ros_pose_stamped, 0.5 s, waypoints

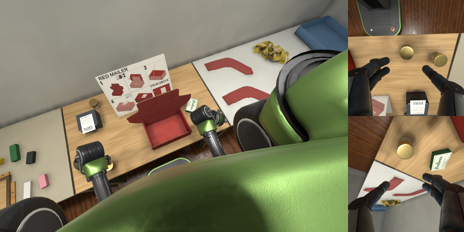R 295 -365 165, 36 -38 -85, 73 69 0, 69, tips 0 -43 146, 12 42 147, -12 42 147. L 292 296 166, 0 0 -100, 12 99 0, 68, tips 0 43 145, 12 -42 147, -12 -42 147. Base. Camera 84 -23 944, 36 -15 -92, -39 -92 0
right_pose: {position: {x: 0.2945, y: -0.3648, z: 0.1653}, orientation: {x: 0.381, y: 0.883, z: -0.109, w: 0.252}}
right_gripper: {position: 0.0685}
right_thumb: {thumb_x: 0.0000, thumb_y: -0.0433, thumb_z: 0.1456}
right_index: {index_x: 0.0115, index_y: 0.0424, index_z: 0.1467}
right_middle: {middle_x: -0.0115, middle_y: 0.0424, middle_z: 0.1467}
left_pose: {position: {x: 0.2920, y: 0.2958, z: 0.1660}, orientation: {x: -0.060, y: -0.998, z: 0.000, w: 0.000}}
left_gripper: {position: 0.0684}
left_thumb: {thumb_x: 0.0000, thumb_y: 0.0435, thumb_z: 0.1453}
left_index: {index_x: 0.0115, index_y: -0.0420, index_z: 0.1465}
left_middle: {middle_x: -0.0115, middle_y: -0.0420, middle_z: 0.1465}
base: {forward: 0.0000, left: 0.0000, turn_left: 0.000}

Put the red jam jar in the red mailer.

right_pose: {position: {x: 0.2939, y: -0.3648, z: 0.1136}, orientation: {x: 0.381, y: 0.883, z: -0.109, w: 0.252}}
right_gripper: {position: 0.0688}
right_thumb: {thumb_x: 0.0000, thumb_y: -0.0432, thumb_z: 0.1455}
right_index: {index_x: 0.0115, index_y: 0.0427, index_z: 0.1468}
right_middle: {middle_x: -0.0115, middle_y: 0.0427, middle_z: 0.1468}
left_pose: {position: {x: 0.2917, y: 0.2966, z: 0.1072}, orientation: {x: -0.060, y: -0.998, z: 0.000, w: 0.000}}
left_gripper: {position: 0.0690}
left_thumb: {thumb_x: 0.0000, thumb_y: 0.0438, thumb_z: 0.1451}
left_index: {index_x: 0.0115, index_y: -0.0421, index_z: 0.1465}
left_middle: {middle_x: -0.0115, middle_y: -0.0421, middle_z: 0.1465}
base: {forward: -0.0002, left: 0.0000, turn_left: 0.000}
